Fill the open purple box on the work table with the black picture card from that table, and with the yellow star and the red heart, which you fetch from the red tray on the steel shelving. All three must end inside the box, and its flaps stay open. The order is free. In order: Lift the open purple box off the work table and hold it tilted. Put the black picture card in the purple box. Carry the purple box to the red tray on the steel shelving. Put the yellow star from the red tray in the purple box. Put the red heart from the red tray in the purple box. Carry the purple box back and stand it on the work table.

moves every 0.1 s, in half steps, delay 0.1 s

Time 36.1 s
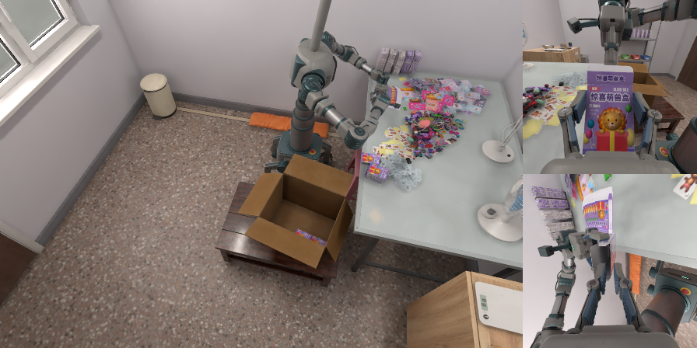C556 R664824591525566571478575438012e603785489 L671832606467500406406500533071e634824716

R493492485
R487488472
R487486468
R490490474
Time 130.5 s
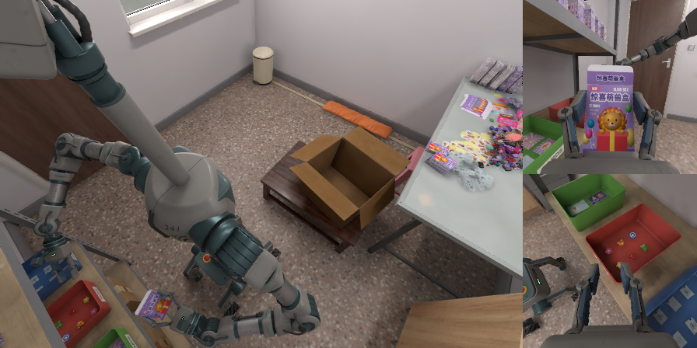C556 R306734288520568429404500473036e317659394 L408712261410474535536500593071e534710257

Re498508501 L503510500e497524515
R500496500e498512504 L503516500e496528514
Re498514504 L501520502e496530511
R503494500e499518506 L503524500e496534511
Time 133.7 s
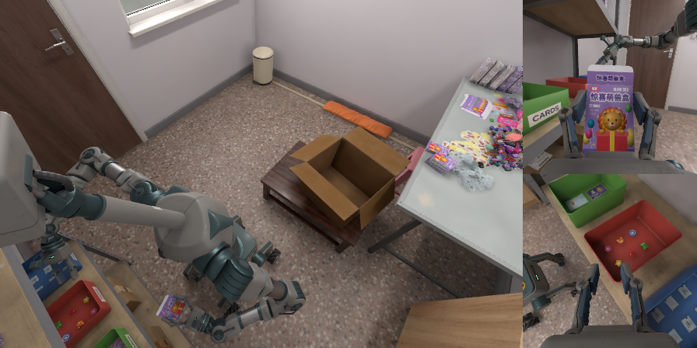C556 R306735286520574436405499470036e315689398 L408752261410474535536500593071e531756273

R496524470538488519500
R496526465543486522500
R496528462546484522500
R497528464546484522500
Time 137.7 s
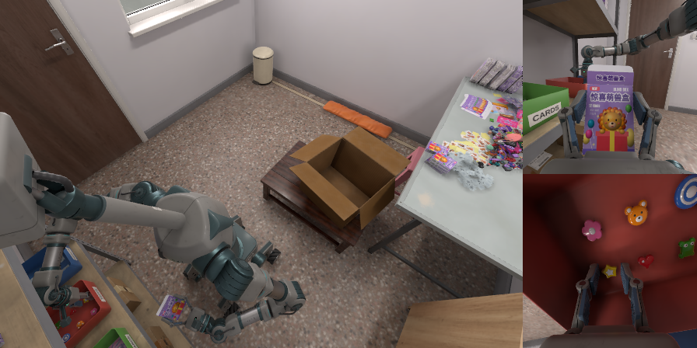C556 R304774270500600500416500446036e305702349 L408752261410474535536499593071e531756273

R502496499500500500486
hold
hold
R501498502
hold
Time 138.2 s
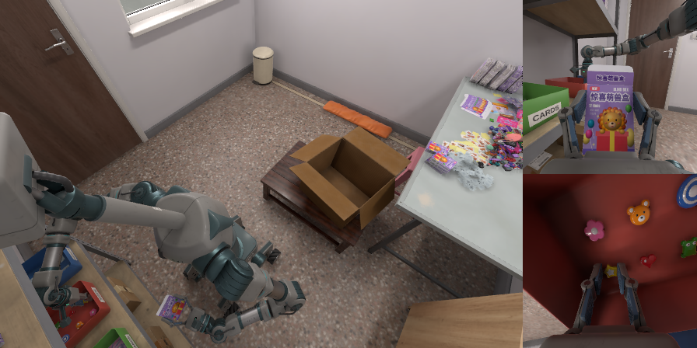C556 R304774270501600500416500447024e305702348 L408752261410474535536499593071e531756273

R501498502500500500496
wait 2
R501492502 L498496504
R501484502 L494494505
R501468502 L489490509
R501454502 L484488512
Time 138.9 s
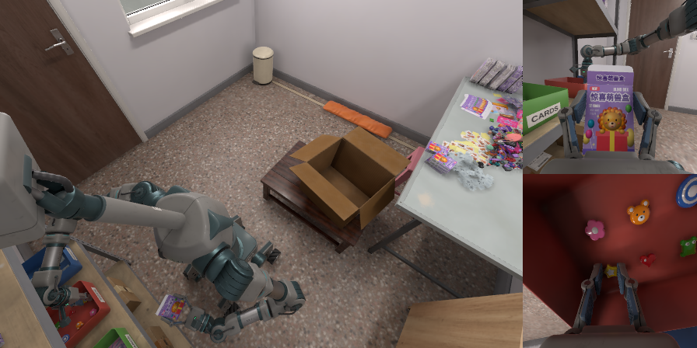C556 R304772270501600500416500447024e304701349 L407752262410474535536500593071e530756272

R503436500 L481486518501498502500
R503422500 L476486519
R508420504496498495500 L475486520
R515428509493494488500 L475486520498498501500
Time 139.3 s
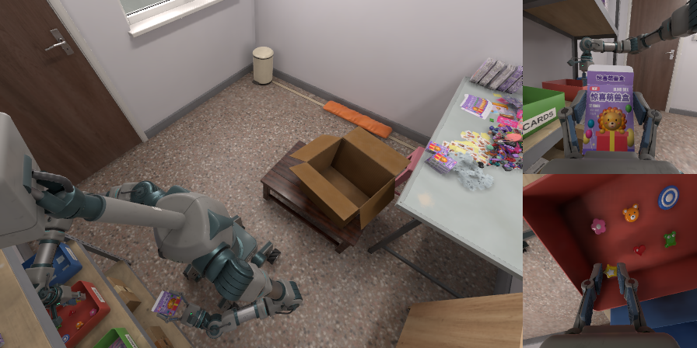C556 R304758270501600499416500446024e304696351 L402749266410473534536499593071e527759273

R524446514485492478500 L475484520
R532462518479490471500 L476484519500498500500
R539478523476486463500 L478486520
R544484526473484460500 L475484520501498502500
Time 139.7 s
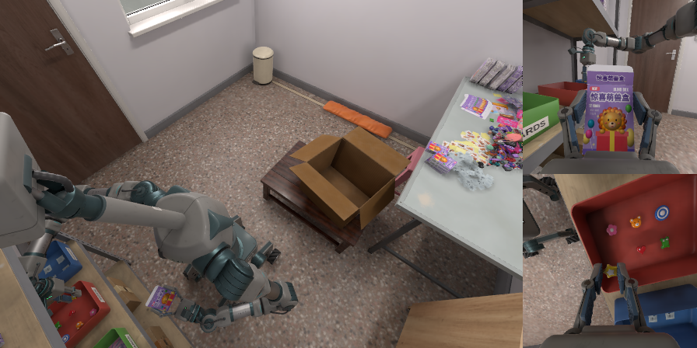C556 R309748273518598487420506440024e304695362 L396746270410473533534500594071e523761272

R545486528472484458500 L475484520
R545484528469484458500 L476484519
R546480530469484458500 L476486519
R546478530471486457500e512506547 L476486519498498501500
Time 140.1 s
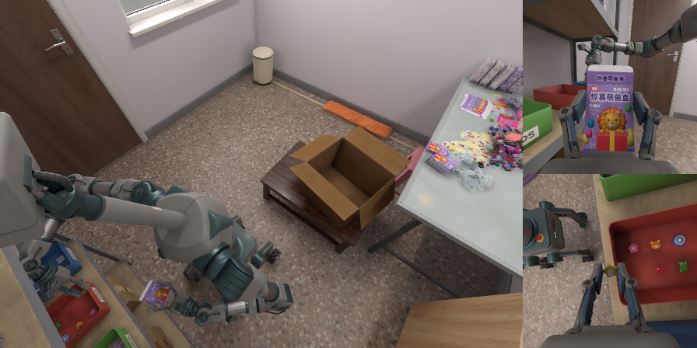C556 R319745279547583471431514429024e306698375 L390744274410472532534499594071e518764271

R545476528471486457500 L478484520
R545476528471484457500 L476484519501498502500
R545474528469484458500 L476484519
R545472528469484458500 L475486520
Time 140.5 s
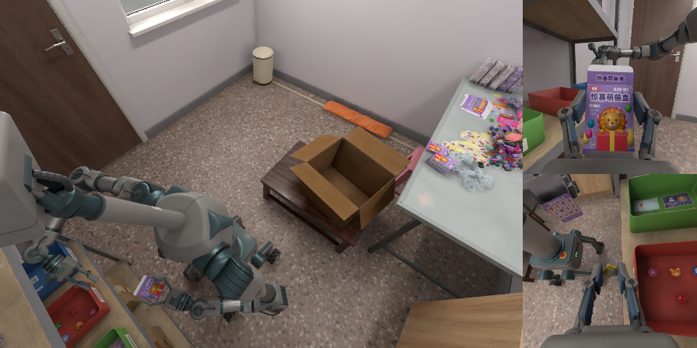C556 R328740285572558462444516419024e309699384 L385741279409471531532500595071e513766271

R544468529471484457500 L475486520
R544468529471484457500 L476486519501498502500
R545466531469484458500 L476484519
R545464531471484460500 L478484520
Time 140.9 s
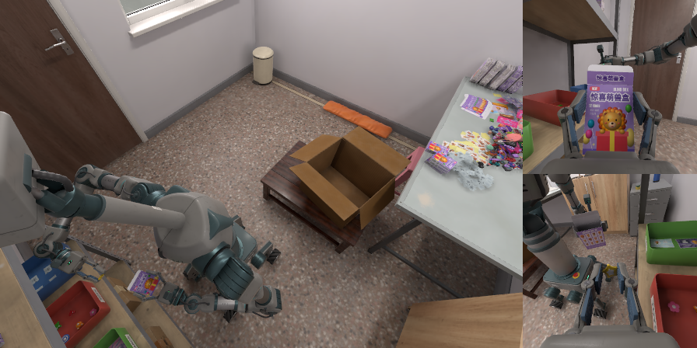C556 R337734291589524461458510410024e311702387 L379738283409470530531499595071e507768268

R544466526475486461500 L476484519498498501500
R545472521478488466500 L476486519e467504468
R543478512483490475500 L480488516e467502465
R538486506489492486500 L484490512500500500500e473500465
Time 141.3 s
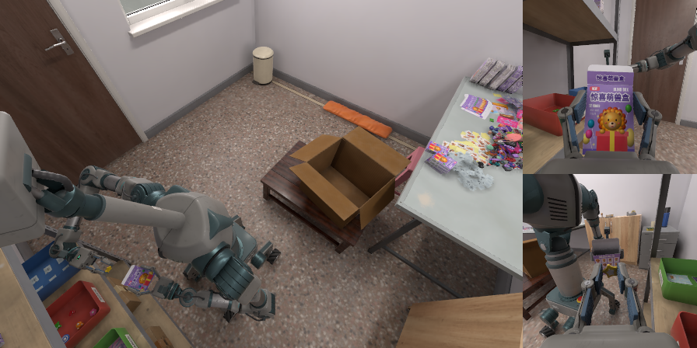C556 R346727296594494468468502405024e312706387 L373735287409469529530500595071e500769262

R528492500494496492500 L490492510e478500472
R519496498 L493494508e483498478
R512498499 Le490498487
Le495500497
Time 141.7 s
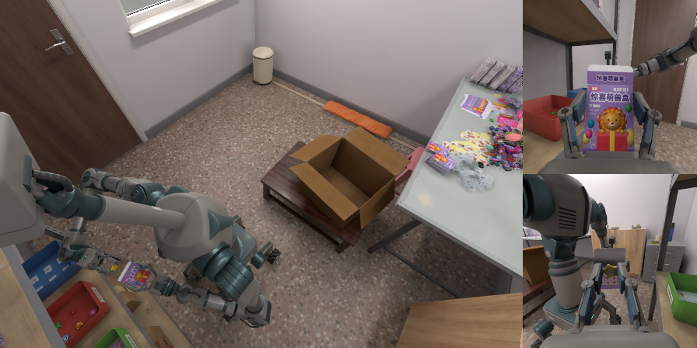C556 R351726296595488471470500404024e312707386 L371734289409469529530500595071e497769258

Le497500500
Le497500500
Le497500500
Le497502500
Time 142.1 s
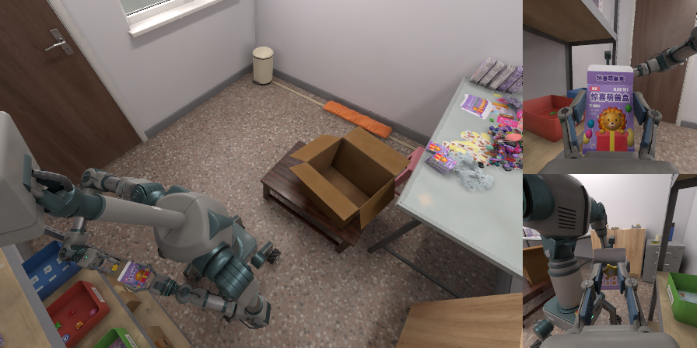C556 R351726296595488471470500404024e312707386 L371734289409470529530500595071e497769258

Le497502500
R503496500
R509494498
R518492496
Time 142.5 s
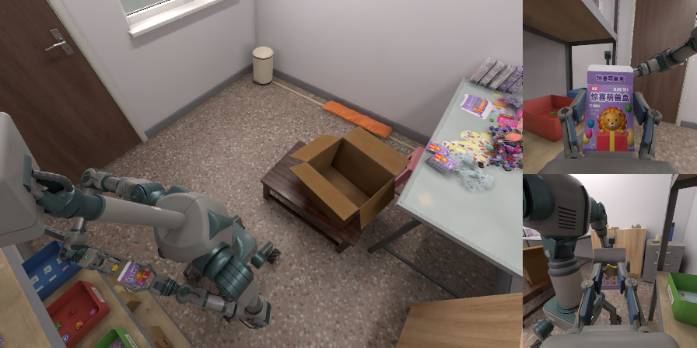C556 R351726296595488471470500404024e312707386 L371734289409469529530500595071e497769258

R525490493
R529488492
R532488492500502500500
R532488492
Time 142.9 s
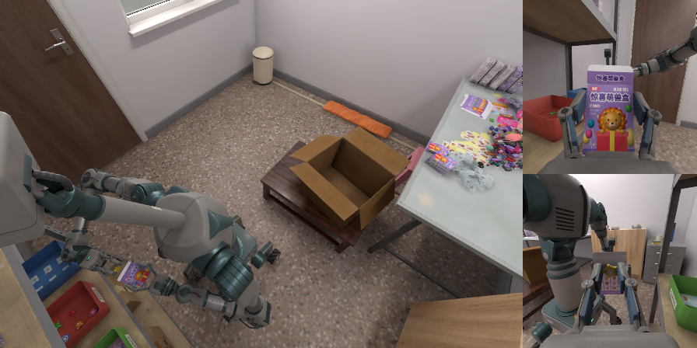C556 R356725294595488471470500404024e312708386 L371734289409469529530500595071e497769258

R528490493
R522492495
R518494496
R512494496
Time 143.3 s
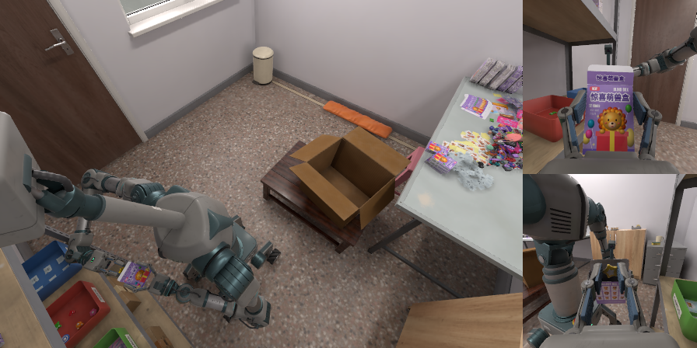C556 R361724292595488470470500405024e312708385 L371734289409469529530500595071e497769258

hold
hold
hold
R503498500498500501510
R503498500498500501507
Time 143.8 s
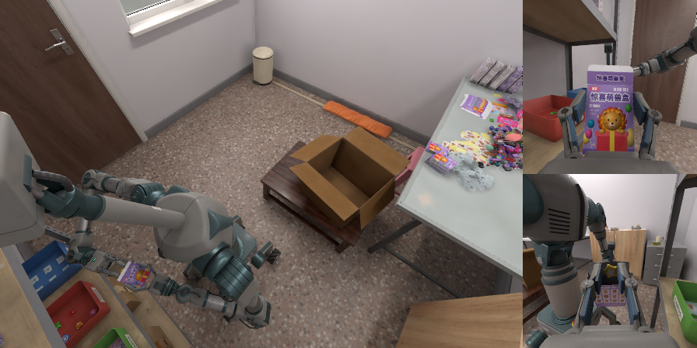C556 R362723292595488470470500405024e312708385 L371734289409469529530500595071e497769258

hold
hold
hold
hold
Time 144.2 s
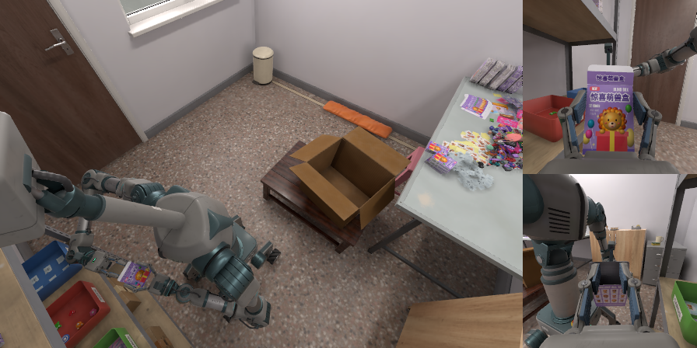C556 R362723292595488470470500405031e312708385 L371734289409469529530500595071e497769258

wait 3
R501496502
R491498505
R472502510
R463504511
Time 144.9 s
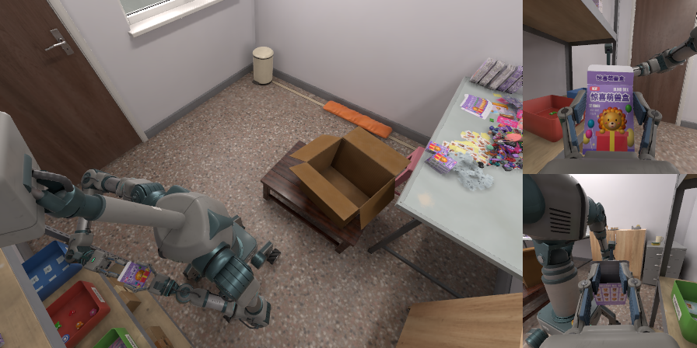C556 R359724293595488470470500405031e312708386 L371734289409469529530500595071e497769258

R466504512
R478502507
hold
hold
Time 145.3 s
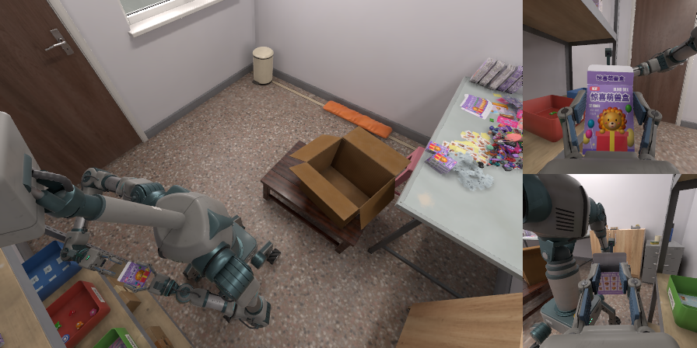C556 R354725295595488470470499405031e312707387 L371734289409470529530500595071e497769258

hold
hold
R495500497504500505500
R487506490507502512500
R475512481512504521500
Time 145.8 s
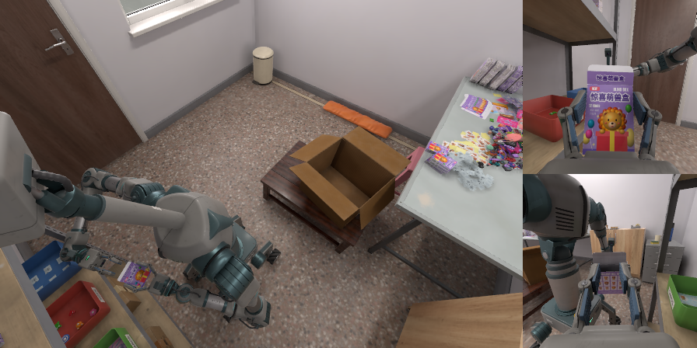C556 R353725294595491470470501405031e312707386 L371734289409469529530500595071e497769258

R465518474515506529503
R454524468519508536500
R446528461522508544500e486484470
R443528461523508545500
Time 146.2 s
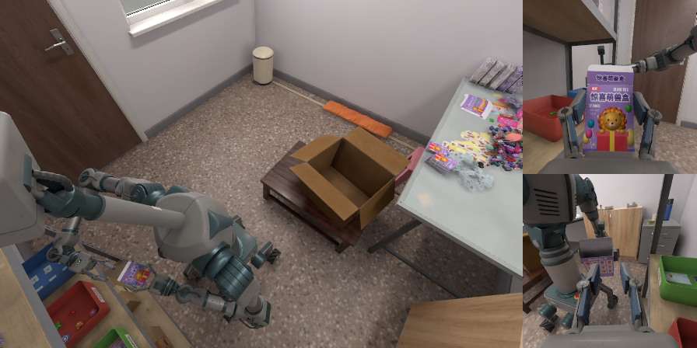C556 R344730288593516466465505407034e310704382 L371734289409469529530500595071e497769259

R443526461523510545500
R442526462523510545500
R441524460522508547500
R442522462523508548500
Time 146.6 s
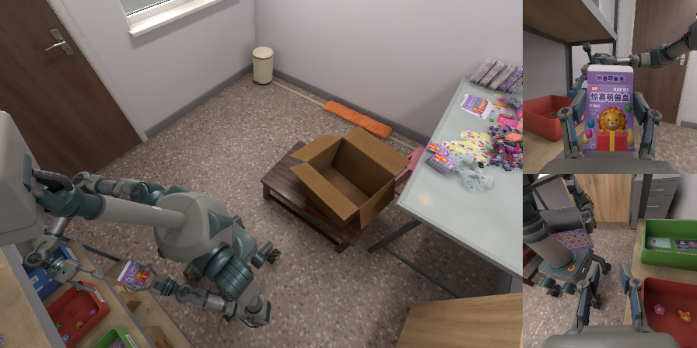C556 R331737280580550467457509410034e307702374 L371734289409469529530500595071e497769259

R442520462524510547500
R442518462523510545500
R442518462522508547500e490478439
R442516462523508548500
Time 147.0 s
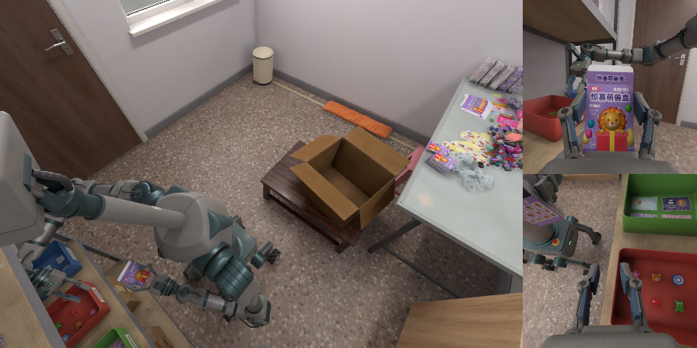C556 R318742272557578474449509415034e304698363 L371734289409469529530500595071e497769259

R442514462524508547500
R440514463523510545500
R441514465522508547500
R447516468522508544500
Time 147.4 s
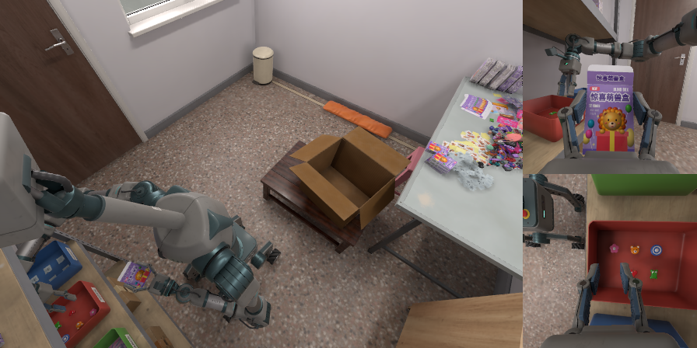C556 R304746264527595487441506420034e304694348 L371734289409469529530500595071e497769258

R455524472519506536500
R467540478512504528500
R479554486509502521500
R491562495
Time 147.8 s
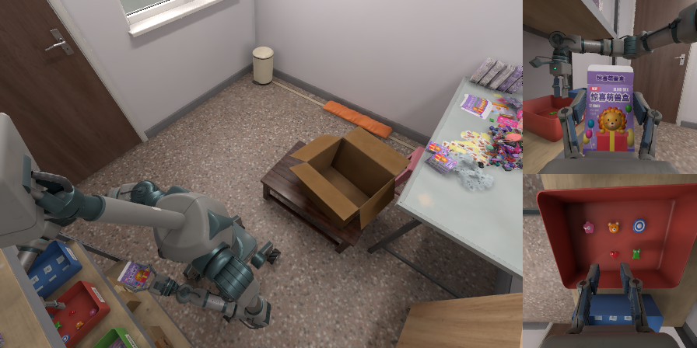C556 R295753258503600499436501423034e305695337 L371734289409469529530500595071e497769258

R500566500501500504500
R504558505501500502500
R504544502
R504528499
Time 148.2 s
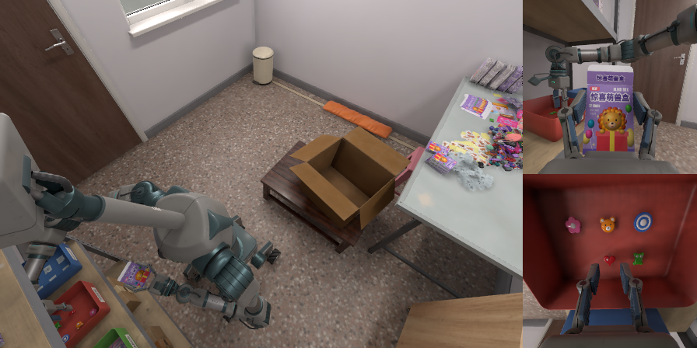C556 R293766258500600501436501423034e306700336 L371735289409470529530500595071e497769258

R504514502
R502504503
hold
hold
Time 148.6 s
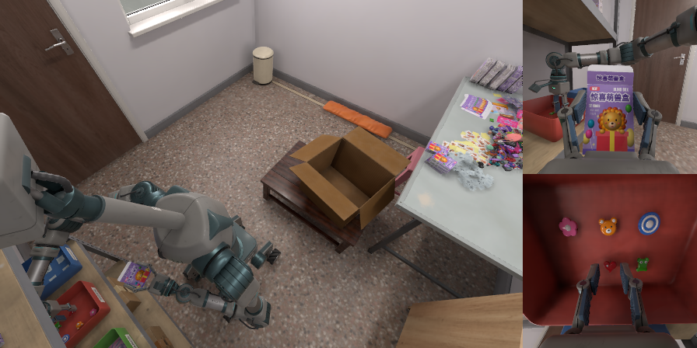C556 R294769258500600501436501423034e306701336 L371734289409469529530500595071e497769258

hold
R502502499498504501500
R503508498498510501500
R504512499498510501500
R503514500500506500493
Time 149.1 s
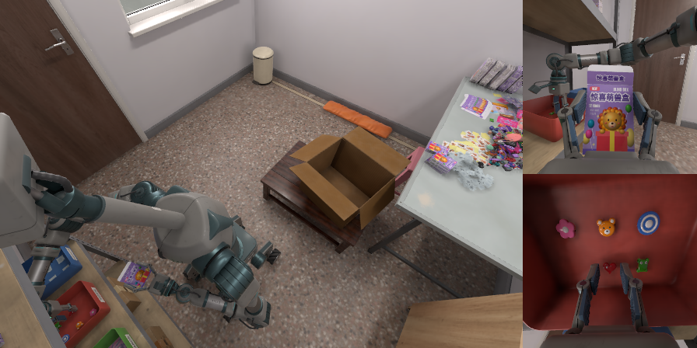C556 R294771258500600500433500426034e306702336 L371734289409469529530500595071e497769258

R501510502
R503506500
hold
hold
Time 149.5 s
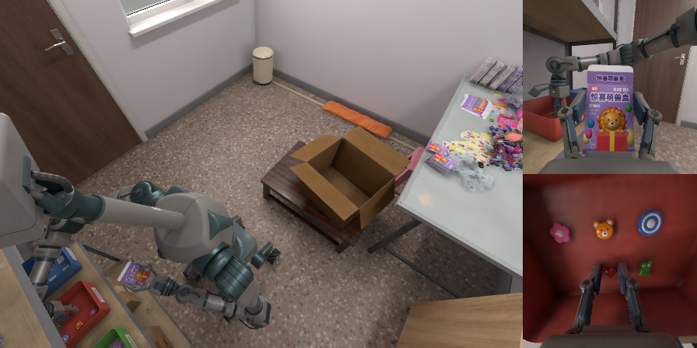C556 R294774258500600500432500427027e307703335 L371734289409469529530500595071e497769258

R502496499498500501493
hold
R501496502500500500500
hold
